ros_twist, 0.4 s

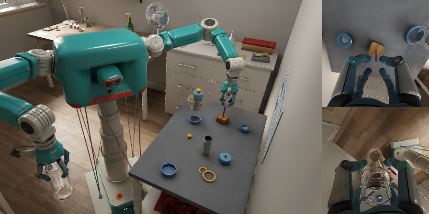R 516 -299 196, 0 -1 -100, -57 82 0, 51, tips 0 -32 122, 33 0 122, 0 32 122, -31 0 122. L 367 545 133, 0 0 -100, 0 -100 0, 30, tips 0 21 123, 22 0 123, 0 -22 123, -22 0 123. Base. Camera 1106 -218 810, -73 37 -58, 44 90 1

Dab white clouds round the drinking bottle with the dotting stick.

right_twist: {linear: {x: 0.000, y: 0.000, z: 0.000}, angular: {x: 0.00, y: 0.00, z: 0.00}}
right_gripper: {position: 0.036}
right_thumb: {thumb_x: 0.000, thumb_y: 0.000, thumb_z: 0.000}
right_index: {index_x: 0.000, index_y: 0.000, index_z: 0.000}
right_middle: {middle_x: 0.000, middle_y: 0.000, middle_z: 0.000}
right_ring: {ring_x: 0.000, ring_y: 0.000, ring_z: 0.000}
left_twist: {linear: {x: -0.006, y: -0.003, z: -0.065}, angular: {x: 0.00, y: 0.00, z: 0.00}}
left_gripper: {position: 0.008}
left_thumb: {thumb_x: 0.000, thumb_y: -0.013, thumb_z: -0.007}
left_index: {index_x: -0.017, index_y: 0.000, index_z: -0.009}
left_middle: {middle_x: 0.000, middle_y: 0.017, middle_z: -0.008}
left_ring: {ring_x: 0.017, ring_y: 0.000, ring_z: -0.009}
cmd_vel: {linear: {x: 0.000, y: 0.000}, angular: {z: 0.000}}
